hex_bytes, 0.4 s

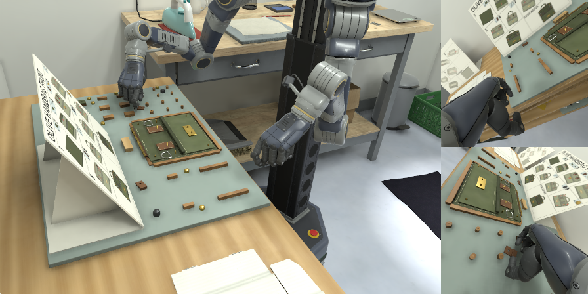R -247 615 1176, 0 100 -1, -6 -1 -100, 15, tips 17 26 105, 17 68 106, 6 43 74, -10 40 65, -21 39 59. L 149 563 789, 0 100 0, 87 0 49, 23, tips 17 -21 106, 17 -73 108, 6 -44 74, -10 -40 66, -21 -39 60. Base. Camera 640, 2 55 84, 100 -4 0

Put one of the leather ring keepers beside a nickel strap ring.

8358028BF7BD8007FCDD58008168117FF7ED8108008007F48007FF8057FD8037FC800800800800800800C3B800800800800800800800800800800800800800800800800800800
